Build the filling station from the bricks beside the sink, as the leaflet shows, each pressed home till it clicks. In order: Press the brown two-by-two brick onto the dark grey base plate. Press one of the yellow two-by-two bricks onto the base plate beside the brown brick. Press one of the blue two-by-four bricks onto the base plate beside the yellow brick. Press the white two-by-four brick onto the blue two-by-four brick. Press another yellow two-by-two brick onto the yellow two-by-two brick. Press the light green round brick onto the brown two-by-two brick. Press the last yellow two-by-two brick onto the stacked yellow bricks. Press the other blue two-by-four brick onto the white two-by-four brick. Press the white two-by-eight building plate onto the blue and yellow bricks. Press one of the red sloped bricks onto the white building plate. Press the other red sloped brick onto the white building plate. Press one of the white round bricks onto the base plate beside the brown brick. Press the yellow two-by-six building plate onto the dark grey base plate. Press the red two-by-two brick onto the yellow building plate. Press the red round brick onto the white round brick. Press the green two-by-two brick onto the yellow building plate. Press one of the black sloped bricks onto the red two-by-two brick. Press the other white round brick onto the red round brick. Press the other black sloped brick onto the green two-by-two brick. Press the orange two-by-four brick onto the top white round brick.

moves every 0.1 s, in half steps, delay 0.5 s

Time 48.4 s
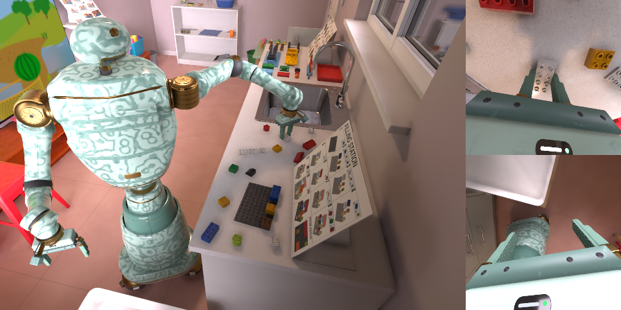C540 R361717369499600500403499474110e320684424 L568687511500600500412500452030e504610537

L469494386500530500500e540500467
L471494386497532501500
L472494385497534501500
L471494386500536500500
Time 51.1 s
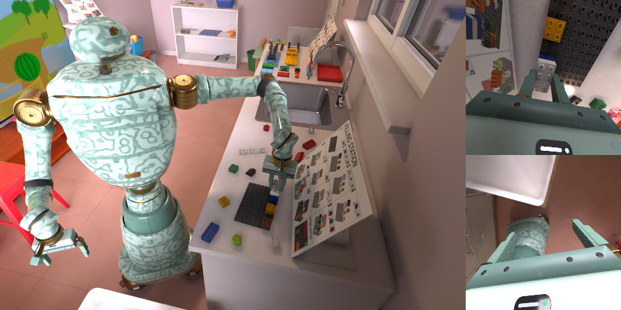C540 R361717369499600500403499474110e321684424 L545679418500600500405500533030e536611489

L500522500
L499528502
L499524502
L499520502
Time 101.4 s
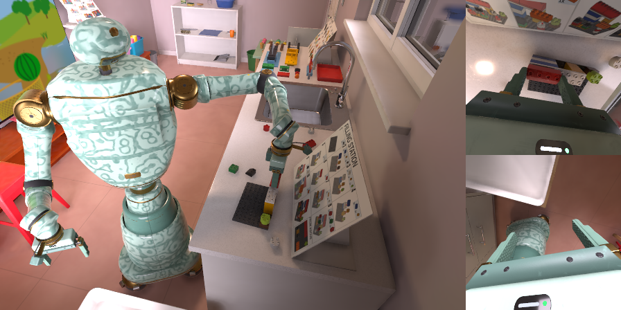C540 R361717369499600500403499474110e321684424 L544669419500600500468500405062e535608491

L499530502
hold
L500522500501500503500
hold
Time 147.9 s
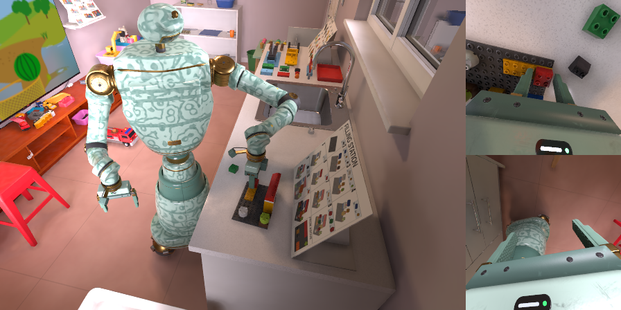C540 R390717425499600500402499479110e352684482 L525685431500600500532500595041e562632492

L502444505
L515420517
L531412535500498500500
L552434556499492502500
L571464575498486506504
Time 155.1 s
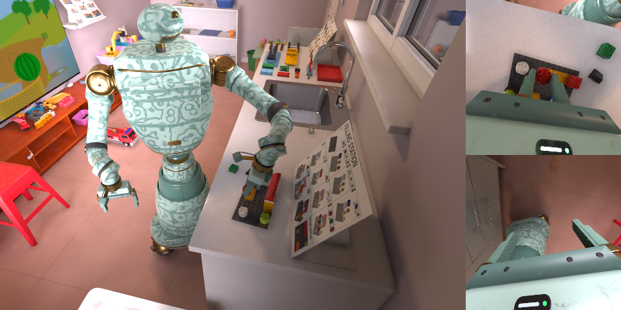C540 R390717425499600500402499479110e352684482 L516672406470595510528499596030e546632470

hold
hold
hold
hold
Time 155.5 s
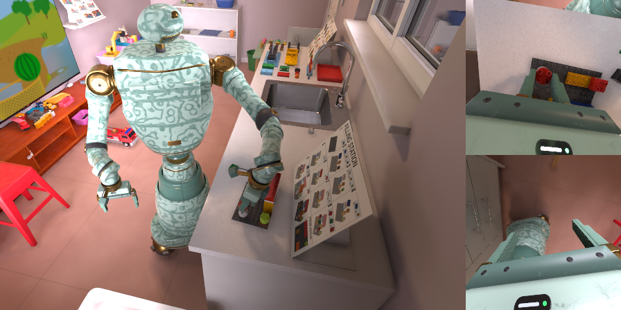C540 R390717425499600500402499479110e352684482 L513678396470595510533500594030e536633462

hold
L499502502
L499506502500498500500
L499508502
L499508502
L499510502
L499514502
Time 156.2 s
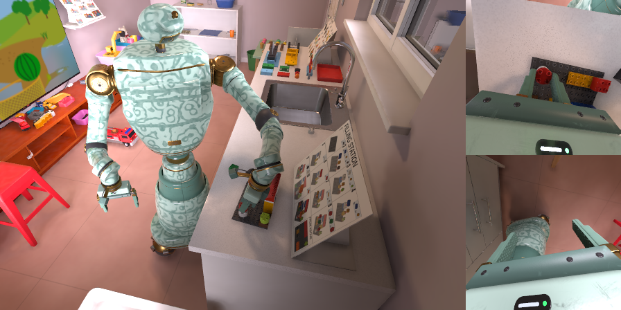C540 R390717425499600500402500479110e352684482 L514679396471595510533500594030e536634462

L500518500
L500522500
hold
hold
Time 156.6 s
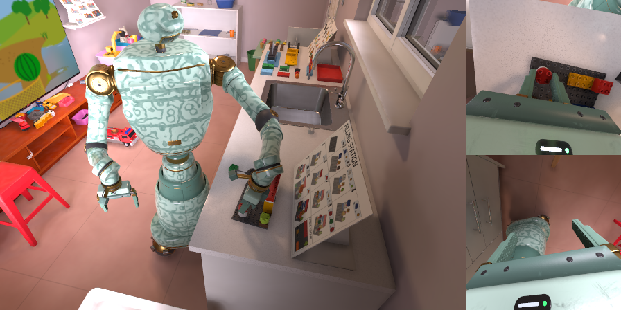C540 R390717425499600500402500479110e352684482 L513681396470595509532501595030e536635463

hold
L499510502
L499502502501500498511
L499500502
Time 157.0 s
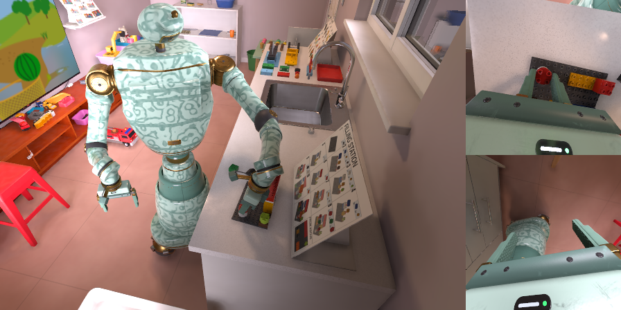C540 R390717425499600500402500479110e352684482 L513682396470595509532501595030e536635463

hold
hold
L500498500
hold
hold
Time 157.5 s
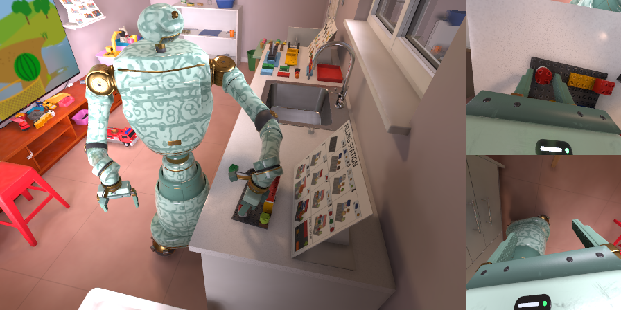C540 R390717425499600500402500479110e352684482 L513682396471595510532500595041e536635463

hold
L498472504
L497442512500500500504
L495426539498504495500
L490428572496506490505
L488454601495508487500
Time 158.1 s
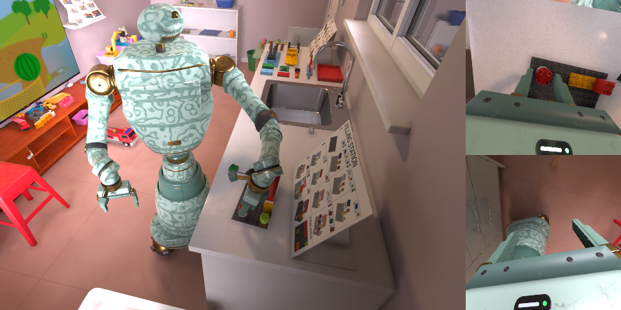C540 R390717425499600500402499479110e352684482 L513682396471595510532500595041e536635463

L486480618494512484507
L484496623494514484500
L482504622496512483500
L483508620496512483500e538496561
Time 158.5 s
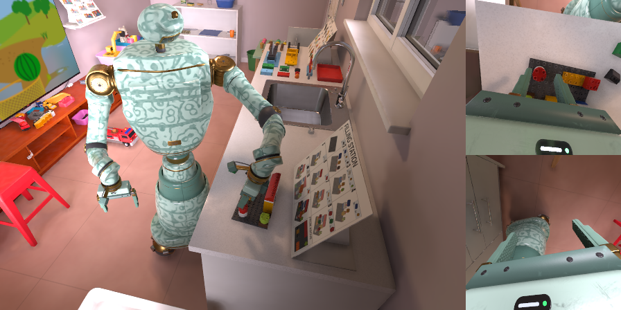C540 R390717425499600500402500479110e352684482 L513671400472596509533501594045e541631465

L484514617495512485500e529500555
L487530600498510488500e521506548
L489544580500508489500e513516538
L493548547
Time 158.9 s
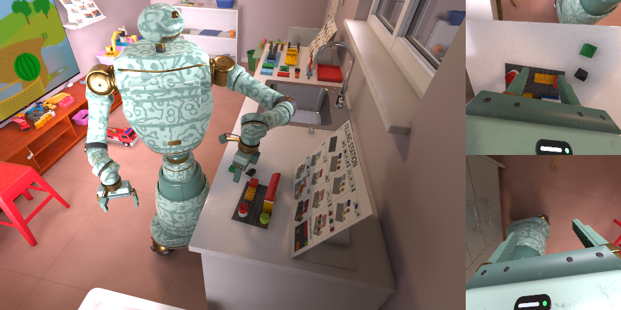C540 R390717425500600500402500479110e352684482 L510665423485599504540503591057e556629480

L495544522501502498500
L499528508
L499510502
hold
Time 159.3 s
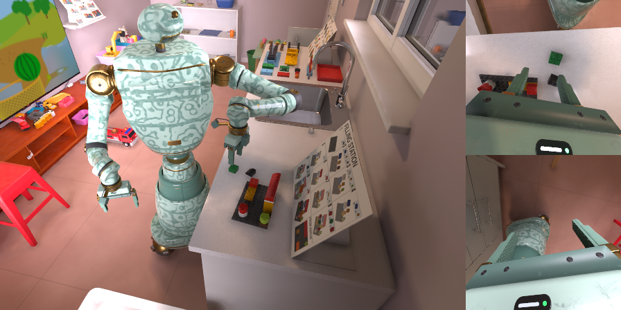C540 R390717425499600500402500479110e352684482 L507669448497600500548502588057e563629492

hold
hold
L500522500500498500490
L500544500500496500500
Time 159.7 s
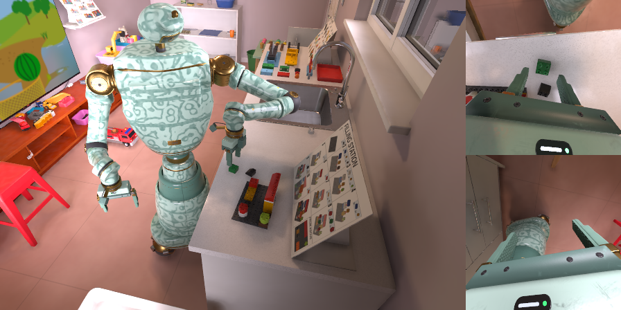C540 R390717425499600500402500479110e353684482 L506677454500600500550500587057e563633497

L500544500
L498534499
L500522500
hold
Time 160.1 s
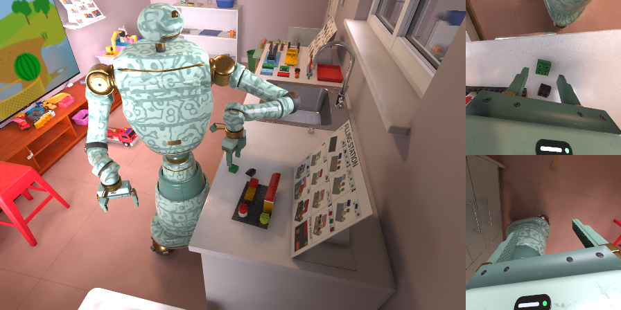C540 R390717425499600500402499479110e353684482 L506680454500600500549500587053e563634497

hold
hold
L500500500500500500460
L500500500500500500460
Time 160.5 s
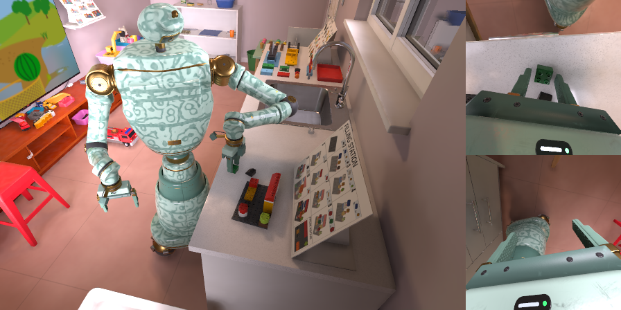C540 R390717425499600500402500479110e353684482 L505687454500600500548500588047e562638498

L499500502500500500464
hold
L500488500
L501466498
L506442485500498500500
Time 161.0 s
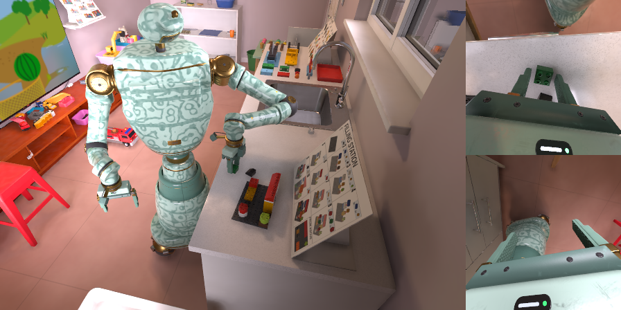C540 R390717425499600500402499479110e353684482 L506688454500600500548500588036e562639499

L513426464500496500500
L522432437500492500500
L531454415500488500500
L536476402500488500500e479496452
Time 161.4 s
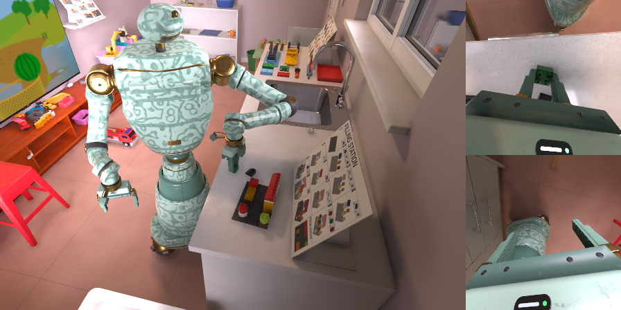C540 R390717425499600500402499479110e353684482 L506687454500600500548500588030e562639499

L537492401498488499500e472508452
L535504406498488499500e471512455
L532514413498490499500e467516458
L524530436497492497500
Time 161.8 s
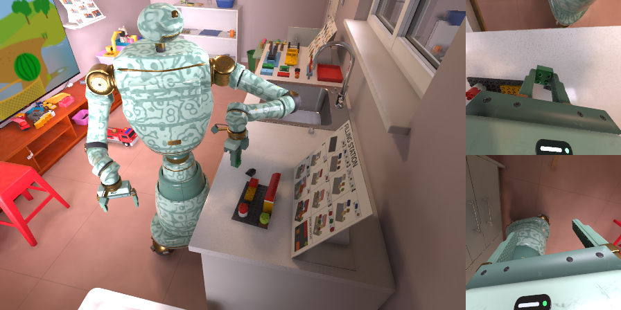C540 R390717425499600500402499479110e353684482 L508673446500600500545500589030e562630493

L515548465497492497500
L505550487
L501540498
L500524500
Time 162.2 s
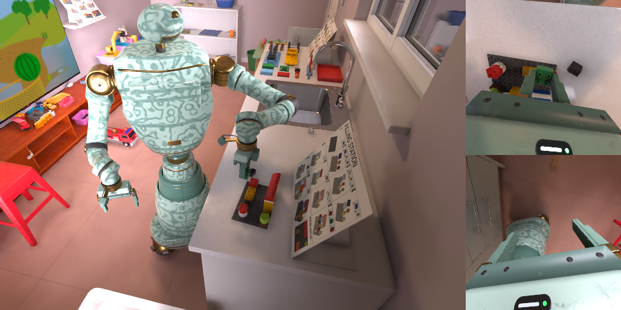C540 R390717425499600500402499479110e352684482 L516671425499600501537499593030e557630482

L500510500
hold
hold
hold
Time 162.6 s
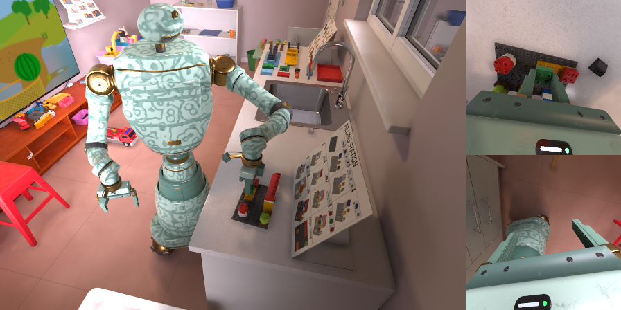C540 R390717425499600500402499479110e352684482 L520679416500600500532500595030e552636478

hold
hold
hold
L500502500
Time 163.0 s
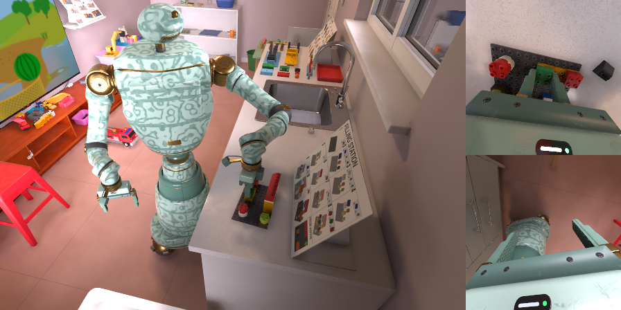C540 R390717425499600500402499479110e352684482 L520682415500600500532500595030e551638479

L500506500
L500508500
L500508500
L500510500
L499514502
L500520500
L500522500
L499520502
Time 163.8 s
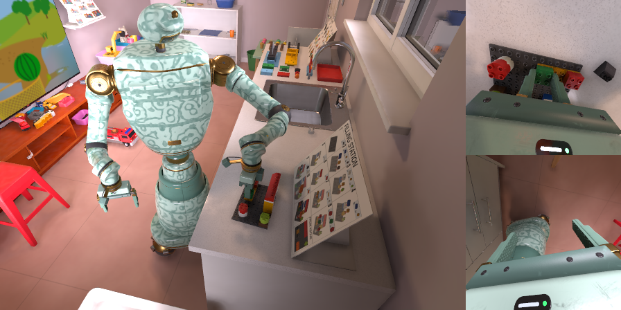C540 R390717425499600500402499479110e352684482 L520684415501600500532500595030e551639479

hold
hold
L499520502
L499518502
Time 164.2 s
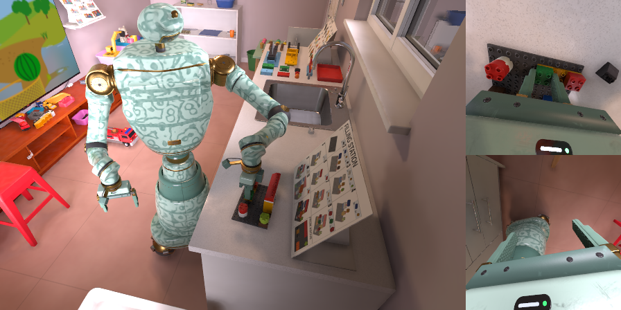C540 R390717425499600500402500479110e352684482 L520685415500600499532500595030e551640479

L499510502
L499502502502500501511
L499500502
hold
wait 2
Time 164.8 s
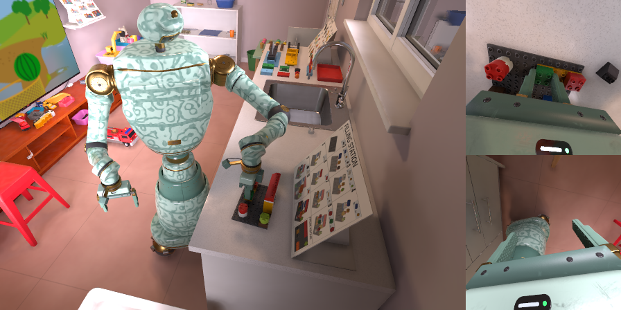C540 R390717425500600500402500479110e352684482 L520685415501600499532500595030e551640479

hold
L500476504
L500452515500502500506
L504442543500510500500
L508446575500520500511
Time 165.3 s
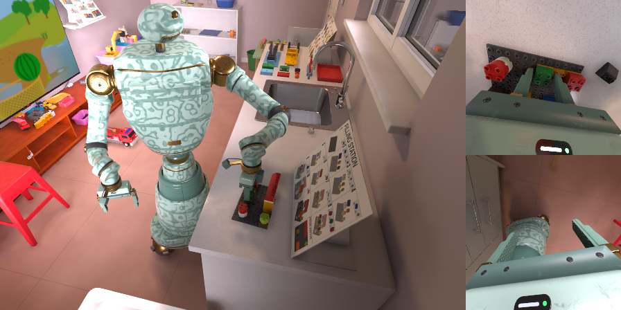C540 R390717425499600500402499479110e352684482 L520685415500600500532500595041e551640479

L511464598502530501500
L510484606502536501500e542490580
L510504602502534501500e535500584
L508516590502528501500
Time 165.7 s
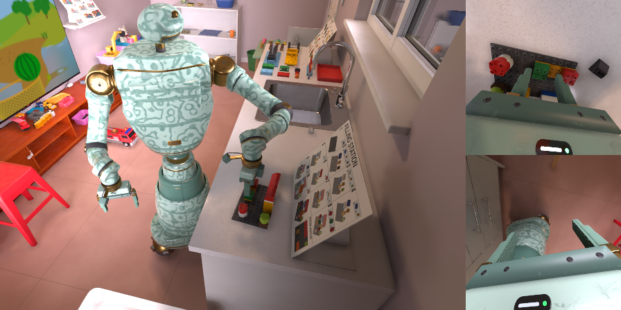C540 R390717425499600500402500479110e352684482 L520678418500600500533500594047e553636480

L505524561502516501500
L502528531502506501500
L502520512
L500510504
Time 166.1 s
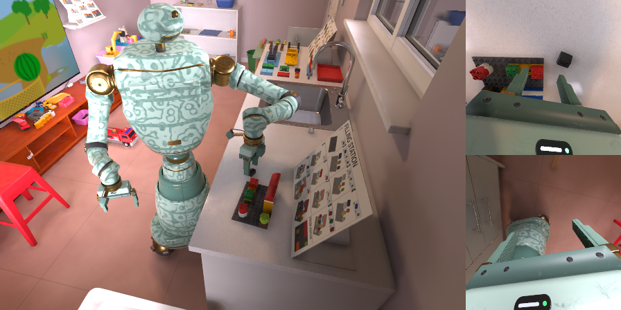C540 R390717425499600500402500479110e352684482 L522672438500600499554501584058e562631494

hold
hold
hold
L499522502500500500490
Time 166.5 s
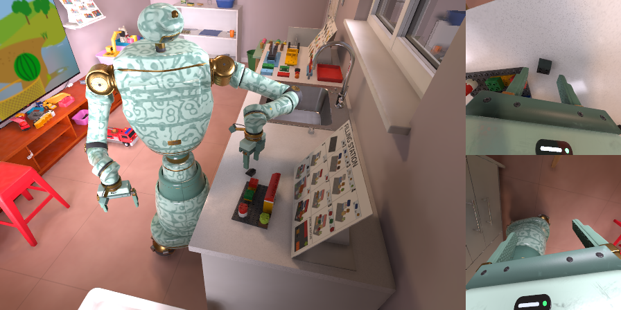C540 R390717425499600500402500479110e352684482 L523677449500600499562501578058e566632506

L499544502
L499546502
L500536500
L500520500
L500508500
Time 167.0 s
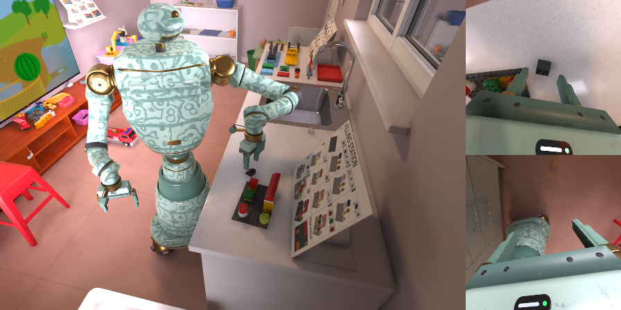C540 R390717425499600500402499479110e352684482 L523678449500600500562500578058e566632507

hold
hold
hold
L499498502500500500460
